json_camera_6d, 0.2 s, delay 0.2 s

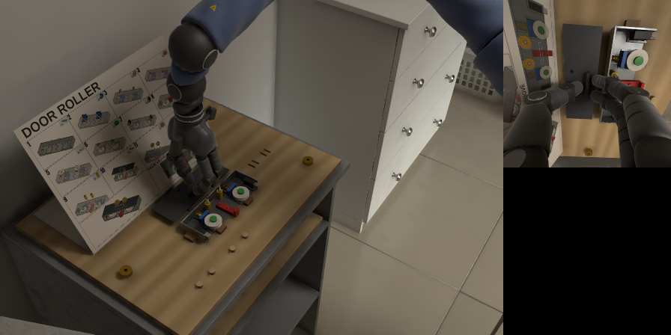R -126 28 1354, 0 73 69, 82 39 -42, 14, tips 0 -19 176, 15 17 178, -15 18 178. Base. Camera 1023, 0 -72 -69
{"arm": {"position": [-0.126, 0.028, 1.354], "rotation": [0.573, -0.564, 0.594, 0.820, 0.393, -0.416], "gripper": 0.014, "thumb": [0.000, -0.019, 0.176], "index": [0.015, 0.017, 0.178], "middle": [-0.015, 0.018, 0.178]}, "base": [0.000, 0.000, 0.000]}

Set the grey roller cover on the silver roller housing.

{"arm": {"position": [-0.125, 0.039, 1.364], "rotation": [0.580, -0.561, 0.590, 0.815, 0.397, -0.422], "gripper": 0.014, "thumb": [0.000, -0.018, 0.176], "index": [0.015, 0.017, 0.178], "middle": [-0.015, 0.017, 0.178]}, "base": [0.000, 0.000, 0.000]}
